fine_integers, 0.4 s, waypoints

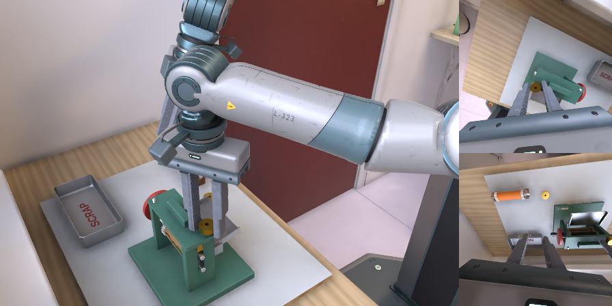R 572 -320 957, 36 -7 -93, 20 98 0, 40. L 614 -91 924, 0 0 -100, 56 -83 0, 33. Base. Camera 853 365 1428, -43 -69 -58, -84 53 -1
57234,-32009,95661,2768,27589,-470,3961,61350,-9149,92366,-30014,-9174,-36,3331,0,0,0

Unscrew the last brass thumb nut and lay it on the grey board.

59726,-33242,96480,7662,26071,562,3961,61272,-9104,92411,-30509,7385,-13,3331,3,-18,-3
